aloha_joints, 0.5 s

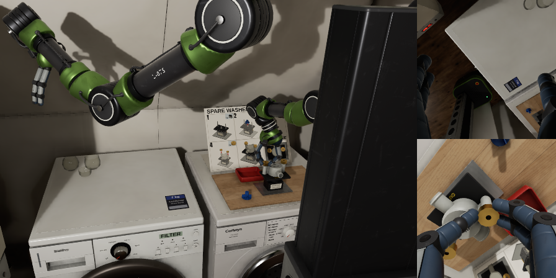R joints -19 40 38 -22 -107 -41, 621 -66 134, 3 7 -100, 52 85 7, 17, tips 0 -17 144, 12 15 145, -12 18 146. L joints 55 49 77 49 -112 114, 516 680 467, 10 2 -99, 81 -58 7, 126, tips 0 75 145, 12 -74 147, -12 -74 147. Torso joints 837. Base. Camera -576 375 772, 91 -15 -40, -15 -99 3
[0.951, 0.860, 1.351, 0.853, -1.959, 1.992, 1.00, 0.000, 0.075, 0.145, 0.012, -0.074, 0.147, -0.012, -0.074, 0.147, -0.335, 0.706, 0.667, -0.392, -1.859, -0.707, 0.14, 0.000, -0.017, 0.144, 0.012, 0.015, 0.145, -0.012, 0.018, 0.146, 0.837, 0.000, 0.000, 0.000]

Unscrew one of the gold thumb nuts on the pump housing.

[0.952, 0.860, 1.350, 0.853, -1.959, 1.991, 1.00, 0.000, 0.075, 0.145, 0.012, -0.074, 0.147, -0.012, -0.074, 0.147, -0.367, 0.447, 1.105, -0.619, -1.355, -1.827, 0.02, 0.000, -0.007, 0.141, 0.012, 0.010, 0.144, -0.012, 0.009, 0.143, 0.837, 0.000, 0.000, 0.001]
